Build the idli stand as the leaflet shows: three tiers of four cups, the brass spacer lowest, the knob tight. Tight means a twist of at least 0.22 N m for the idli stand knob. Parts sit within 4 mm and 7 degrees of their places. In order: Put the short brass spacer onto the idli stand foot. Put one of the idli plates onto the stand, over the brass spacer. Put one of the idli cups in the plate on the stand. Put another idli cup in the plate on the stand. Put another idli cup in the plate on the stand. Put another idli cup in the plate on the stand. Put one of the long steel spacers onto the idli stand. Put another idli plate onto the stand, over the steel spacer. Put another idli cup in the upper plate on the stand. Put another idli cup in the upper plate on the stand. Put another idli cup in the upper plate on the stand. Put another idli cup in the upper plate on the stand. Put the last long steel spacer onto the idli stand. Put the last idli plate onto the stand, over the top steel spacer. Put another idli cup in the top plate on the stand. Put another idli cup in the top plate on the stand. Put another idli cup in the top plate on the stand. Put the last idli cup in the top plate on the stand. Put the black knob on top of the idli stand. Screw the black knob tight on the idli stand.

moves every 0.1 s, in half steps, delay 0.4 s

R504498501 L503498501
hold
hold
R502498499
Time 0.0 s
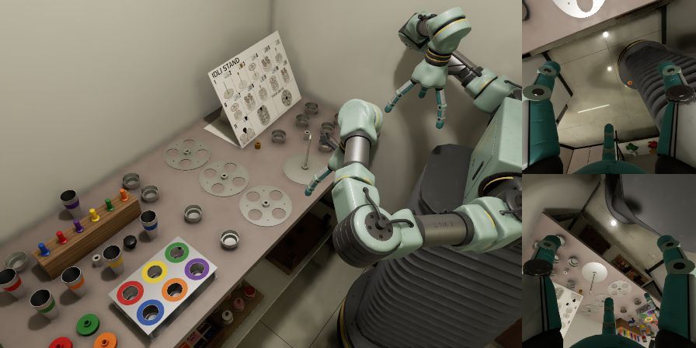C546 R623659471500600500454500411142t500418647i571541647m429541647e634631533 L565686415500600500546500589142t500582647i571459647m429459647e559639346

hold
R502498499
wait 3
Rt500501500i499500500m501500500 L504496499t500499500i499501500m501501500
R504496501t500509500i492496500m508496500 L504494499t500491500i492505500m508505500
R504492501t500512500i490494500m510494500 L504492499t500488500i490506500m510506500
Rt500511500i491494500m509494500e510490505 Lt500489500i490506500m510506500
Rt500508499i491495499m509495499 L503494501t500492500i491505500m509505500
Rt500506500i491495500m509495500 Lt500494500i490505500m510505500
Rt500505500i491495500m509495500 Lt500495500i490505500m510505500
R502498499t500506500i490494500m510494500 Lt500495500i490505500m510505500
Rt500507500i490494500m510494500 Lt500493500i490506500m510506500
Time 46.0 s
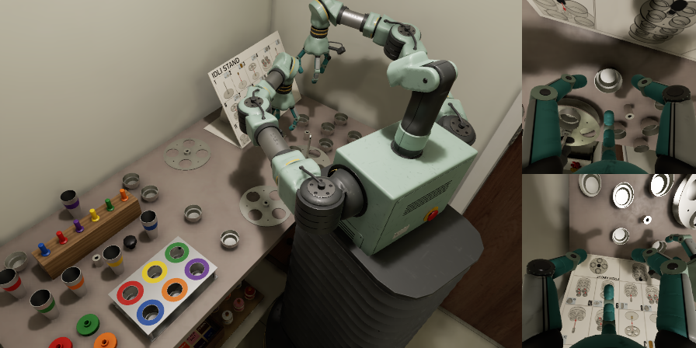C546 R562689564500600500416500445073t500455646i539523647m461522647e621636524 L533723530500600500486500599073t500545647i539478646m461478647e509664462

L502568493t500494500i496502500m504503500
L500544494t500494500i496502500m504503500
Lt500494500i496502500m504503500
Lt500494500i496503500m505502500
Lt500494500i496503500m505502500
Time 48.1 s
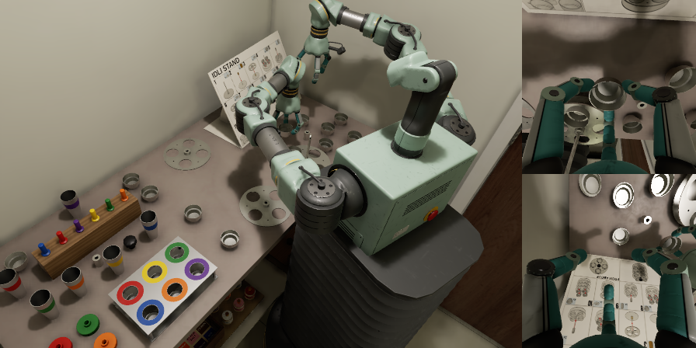C546 R562689564500600500416500445073t500455646i539523647m461522647e621636524 L541722523500600499514501599047t500529646i528484646m472484646e507662461

L571496426496550499500
L560506430498550501500
L545512441498550501500
L531516455498550501500
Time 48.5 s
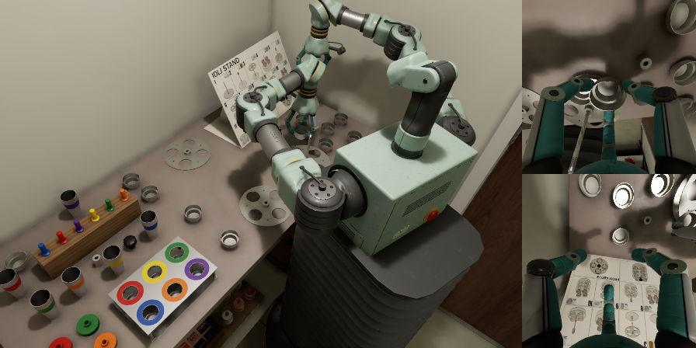C546 R562689564500600500416500445073t500455646i539523647m461522647e621636524 L555717513499600497540503591047t500529646i528484646m472484646e508659462

L519514470496542501500
L509508484498528501500
hold
Lm511505497
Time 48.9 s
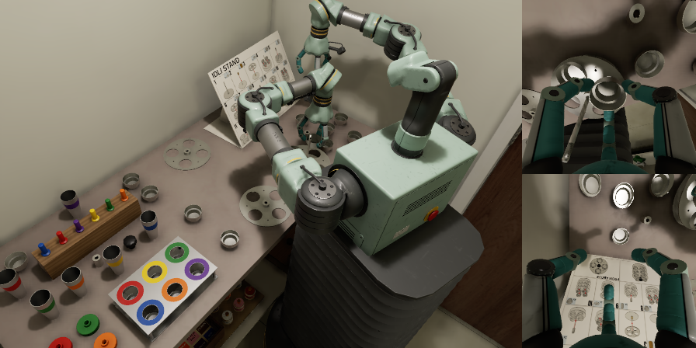C546 R562689564500600500416500445073t500455646i539523647m461522647e621636524 L563719503498600497564504577047t500529646i528484646m472484646e508659462

L499498496
hold
L499500496
L499518496
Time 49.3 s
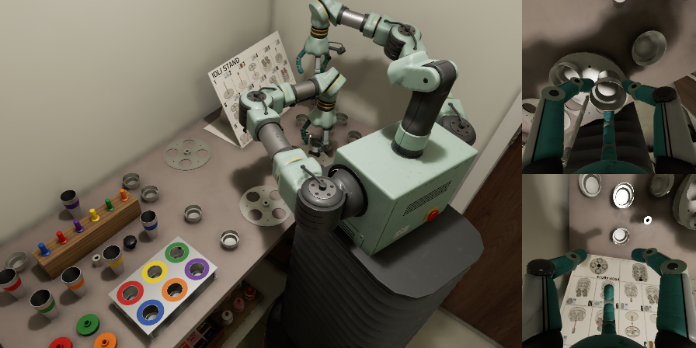C546 R562689564500600500416500445073t500455646i539523647m461522647e621636524 L564720502497600496573505568047t500529646i528484646m472484646e509659463

L498534494
L496542495
L496536495
L499526496
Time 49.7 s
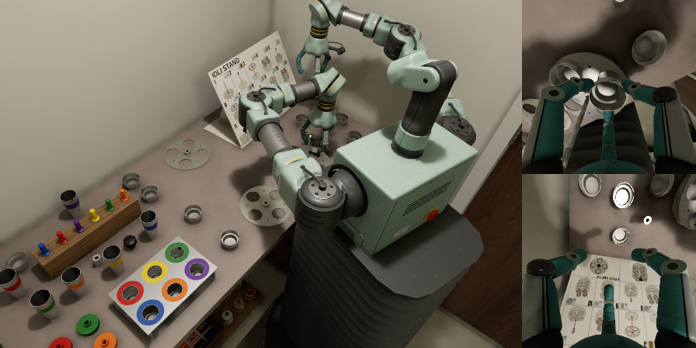C546 R562689564500600500416500445073t500455646i539523647m461522647e621636524 L564721502497600496573505568047t500529646i529484646m472483646e509660463

L501516496
hold
hold
Li490504497
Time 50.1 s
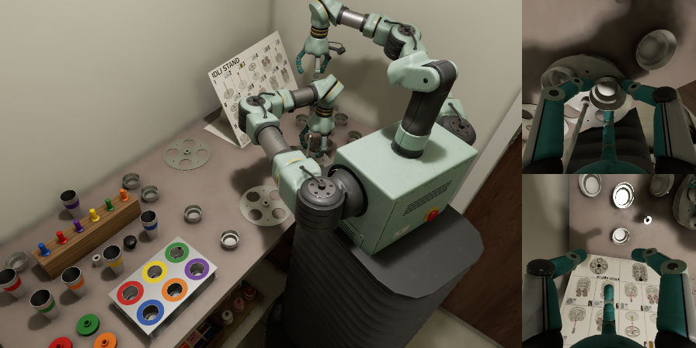C546 R562689564500600500416500445073t500455646i539523647m461522647e621636524 L564727501497600496573505568047t500529646i529484646m472483646e509664462

hold
hold
R497510492500484500500 L499498498t500497499i495502498m505503498
R495528487500470500500 L499500498t500501500i500501500m501500500
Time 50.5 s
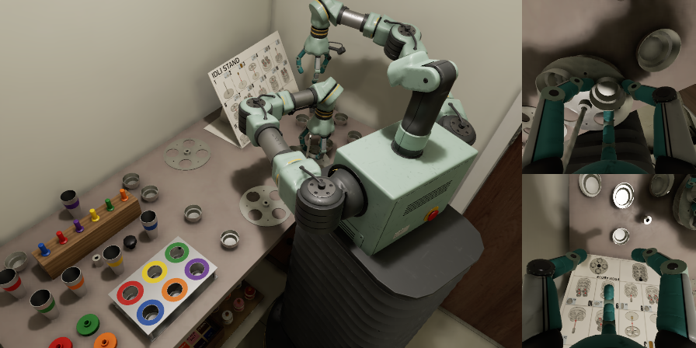C546 R562689564500600500416500445073t500455646i539523647m461522647e621636524 L564729501497600496573505568047t500529646i529483646m472483646e509665462

R493554479500456500500 Lt500502500i501499500m499499500
R488576472502452499500 Lt500503500i502499500m498499500
R482596466502450499500 L499496496t500503500i503498500m497498500
R476608462500450500500 L499490496t500507500i505497500m495497500
R478612461500450500500 L499476496i503498500m496498500
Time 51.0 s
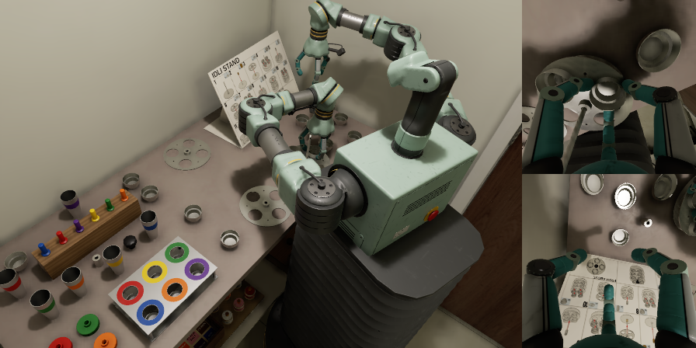C546 R561693563500600500424500435073t500455646i539523647m461522647e621638525 L564729501497600496573505568050t500531646i530483646m471483647e509665462

R483606464500450500500 L499460496t500505500m498499500
R491586474500450500500 L498432494e493464498
R498566482500452500500 L494406489
R500540489500466500500 L486386478
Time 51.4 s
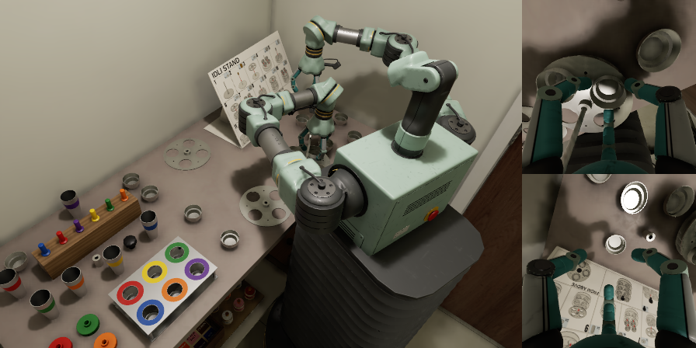C546 R558710558500600500445500417073t500455646i539523647m461522647e621647526 L564728501497600496573505568060t500537646i534481646m467480647e509664462

R500518494 L474374463501500497500
L460380442
L445390424501500497500
L432408410e414450444
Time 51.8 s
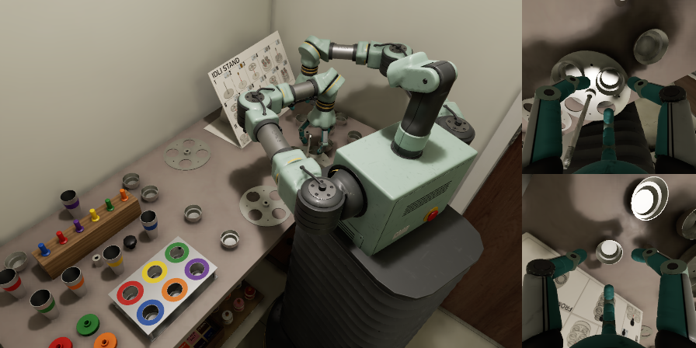C546 R557722555501600500468500405073t500455646i539523647m461522647e621654527 L563715500497600496573505568062t500539646i534481646m466480647e507656462

L419424404502500499500e407466436
L407442401
L398456405
L392472405500500500500
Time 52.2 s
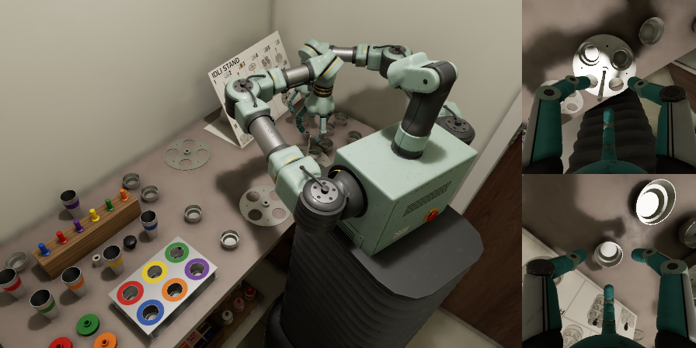C546 R557723555501600500471500404073t500455646i539523647m461522647e621655527 L556698490498600497573503568062t500539646i534481646m466480647e497645455

L388484406499500498500
L387494404
L390500401501500497500
L400500400
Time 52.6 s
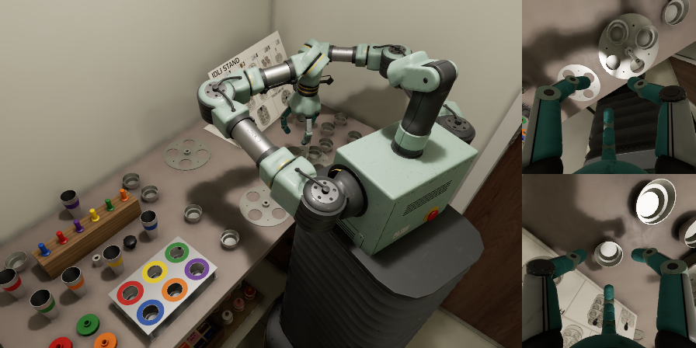C546 R557723555501600500471500404073t500455646i539523647m461522647e621654527 L540690475499600499573502568062t500539646i534481646m466480647e481641442

L412500404
L430498419
L448496438500500500500
L469494462
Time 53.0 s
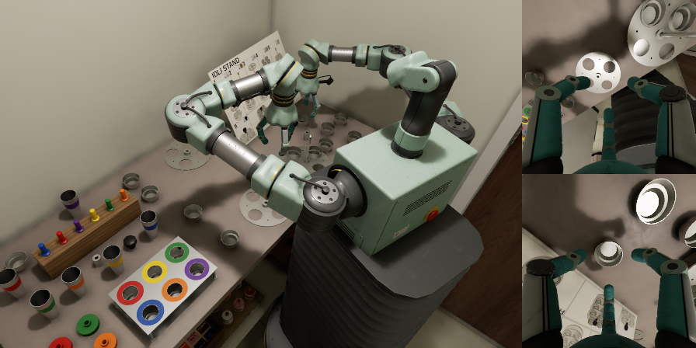C546 R557723555501600500471500404073t500455646i539523647m461522647e621654527 L522690460500600499573500568062t500539646i534481646m466480647e465642422

hold
L497496492500500500500
hold
L501498497
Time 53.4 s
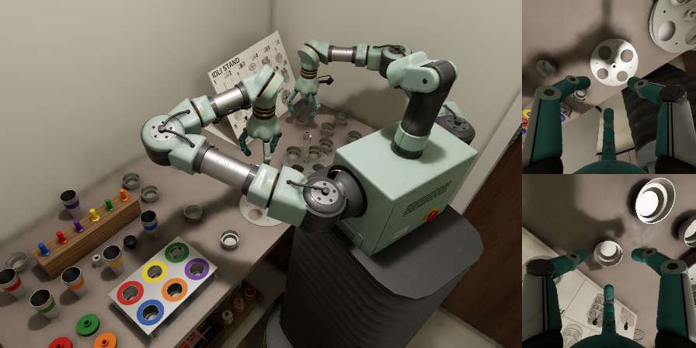C546 R557723554501600500470500404073t500455646i539523647m461522647e621654527 L513689449501600500573500568062t500539646i534481646m466480647e458642407

hold
hold
hold
R504496499 L503500501
hold
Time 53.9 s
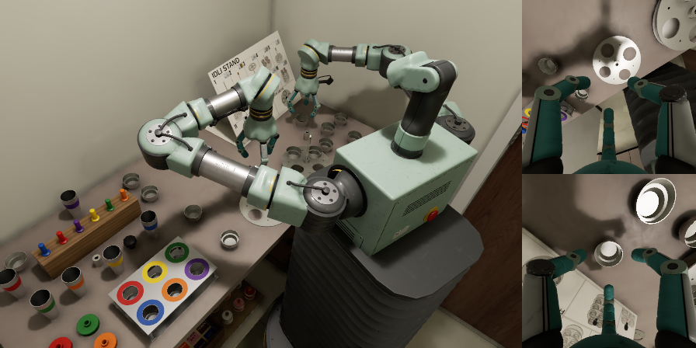C546 R557723555501600500471500404073t500455646i539523647m461522647e621654527 L512689448501600500573500568062t500539646i534481646m466480647e458642406

hold
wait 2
R502534499t500504500i496498500m504498500
R502566499501500502500t500505500
R502576499i496497500m504498500
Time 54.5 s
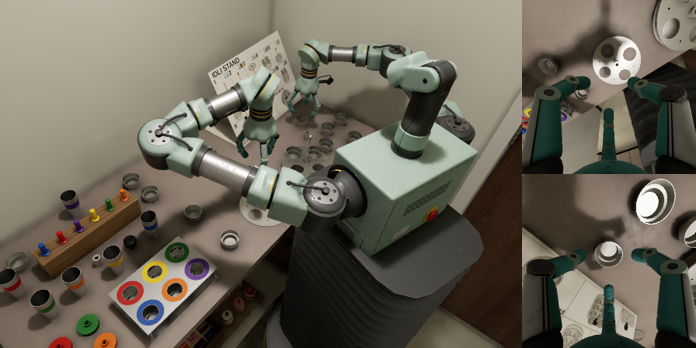C546 R557723555501600500471500404073t500455646i539523647m461522647e622654527 L512689449501600500573500568062t500539646i534481646m466480647e458643406

R502558499t500505500i496497500m504498500
R502532499t500505500i495497500m504497500
Rt500505500m504497500
Rt500505500i495498500m504497500
